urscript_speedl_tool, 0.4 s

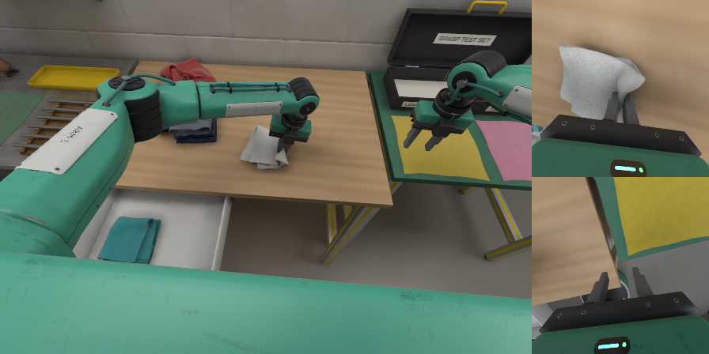R 399 507 429, -1 100 1, 99 2 -17, 44. L 51 615 501, -17 99 2, 98 17 -9, 10. Base. Head 5 57. Camera 1438, 0 84 54, 100 0 0

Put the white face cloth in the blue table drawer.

speedl(in_tool([0.000, 0.000, 0.000, 0.00, 0.00, 0.00]), a=5) # right
rq_move(152) # right
speedl(in_tool([-0.001, -0.028, -0.054, -0.04, -0.02, -0.01]), a=5) # left
rq_move(244) # left
set_base([0.000, 0.000, 0.000])
set_head([0.00, 0.00])
